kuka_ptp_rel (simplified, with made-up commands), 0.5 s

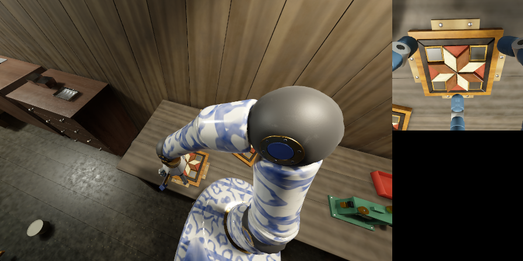R joints -44 17 33 131 -16 36 30, 157 320 950, 1 0 -100, 52 86 1, 96, tips 0 -56 147, 48 28 147, -49 28 147. Torso joints 570. Base. Camera 7 175 1582, 52 19 -83, 34 -94 0

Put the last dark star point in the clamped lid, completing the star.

END
